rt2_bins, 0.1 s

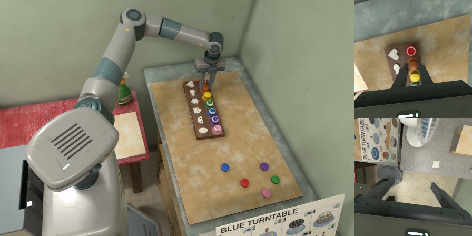R 343 -494 1341, 0 0 -100, 0 -100 0, 128. L 581 521 929, 0 0 -100, 100 -7 0, 34. Base. Camera 167 -302 1888, 19 56 -81, 97 -24 6

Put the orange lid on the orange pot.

0 128 128 128 128 128 128 0 128 128 129 128 128 128 158 128 128 128
